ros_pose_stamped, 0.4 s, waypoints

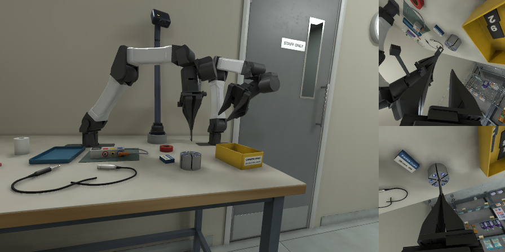R 348 75 981, 45 0 -89, 12 99 6, 2. L 308 218 1019, 25 -84 -48, 76 48 -44, 42. Camera 931 -104 1057, -95 28 -12, 28 96 5
right_pose: {position: {x: 0.3481, y: 0.0751, z: 0.9808}, orientation: {x: 0.067, y: 0.971, z: 0.016, w: 0.230}}
right_gripper: {position: 0.0018}
left_pose: {position: {x: 0.3083, y: 0.2185, z: 1.0195}, orientation: {x: 0.318, y: 0.800, z: -0.401, w: 0.313}}
left_gripper: {position: 0.0421}

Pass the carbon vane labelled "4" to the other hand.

right_pose: {position: {x: 0.3456, y: 0.0681, z: 0.9646}, orientation: {x: 0.068, y: 0.969, z: -0.014, w: 0.237}}
right_gripper: {position: 0.0000}
left_pose: {position: {x: 0.3084, y: 0.2185, z: 1.0194}, orientation: {x: 0.318, y: 0.801, z: -0.400, w: 0.313}}
left_gripper: {position: 0.0419}
